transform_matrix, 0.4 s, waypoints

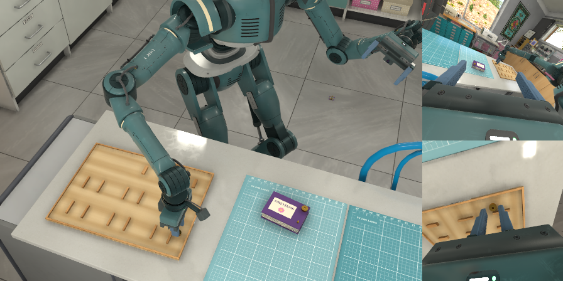R 438 -542 42, -1 0 -100, 58 -82 0, 26. L 464 168 287, 23 -97 -7, -92 -24 32, 110. Base. Camera 1038 -866 1136, -55 40 -74, 58 81 0
right matrix: 0.817 0.576 -0.006 0.438 0.576 -0.817 -0.003 -0.542 -0.007 -0.001 -1.000 0.042; gripper: 0.026
left matrix: 0.330 -0.915 0.230 0.464 0.010 -0.240 -0.971 0.168 0.944 0.323 -0.070 0.287; gripper: 0.110
base: 0.000 0.000 0.000

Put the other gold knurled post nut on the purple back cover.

right matrix: 0.818 0.575 -0.006 0.439 0.575 -0.818 -0.003 -0.541 -0.007 -0.001 -1.000 0.023
left matrix: 0.330 -0.915 0.230 0.464 0.010 -0.240 -0.971 0.168 0.944 0.323 -0.070 0.288
